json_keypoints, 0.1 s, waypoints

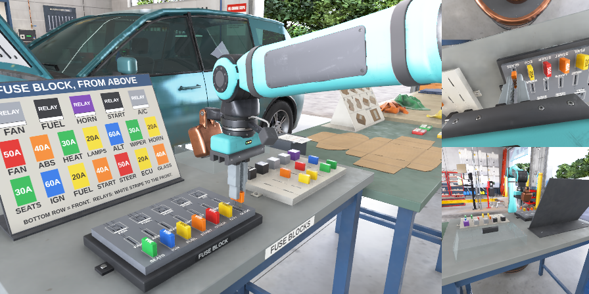R 432 -173 74, 0 0 -100, 18 98 0, 8. Camera 123 389 354, 51 -81 -28, -85 -53 1
{"arm": {"points": [432.5, -173.4, 193.6, 429.7, -186.9, 73.6, 434.8, -159.7, 73.6]}}

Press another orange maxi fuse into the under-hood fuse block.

{"arm": {"points": [431.9, -173.5, 194.2, 430.6, -183.4, 74.2, 434.1, -163.7, 74.2]}}
